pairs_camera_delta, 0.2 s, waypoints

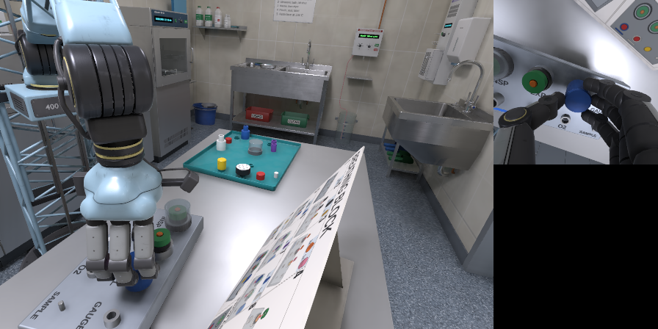R -180 149 450, -6 90 44, 10 44 -89, 40, tips 0 -29 175, 30 20 176, 0 35 178, -30 21 176. Base. Camera 439, 6 -90 -43

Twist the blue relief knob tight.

position x=+1 y=+1 z=-2 rotation rx=-1.7 ry=+22.8 rz=+11.3 grip=-14 thumb thumb_x=+0 thumb_y=+12 thumb_z=-4 middle middle_x=+0 middle_y=-13 middle_z=-3 ring ring_x=+0 ring_y=+0 ring_z=+0 | base forward=+0 left=+0 turn_left=+0.0
